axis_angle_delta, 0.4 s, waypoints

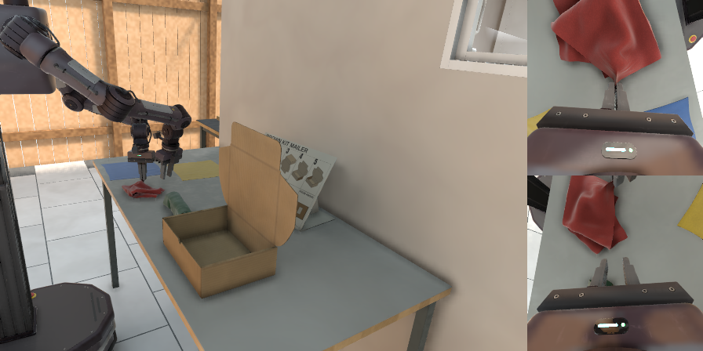R 506 -89 896, -9 23 -97, 87 50 3, 27. L 441 62 839, 0 -7 -100, -85 52 -4, 2. Base. Camera 137 -1573 1461, 46 82 -34, 88 -47 6

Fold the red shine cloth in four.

right position: 0.0 0.1 0.0; rotation: -0.83 -0.18 -0.52 0.3
left position: -0.7 0.9 2.3; rotation: -0.79 -0.03 0.61 13.8; gripper: 0.0
base: 0.0 0.0 0.0
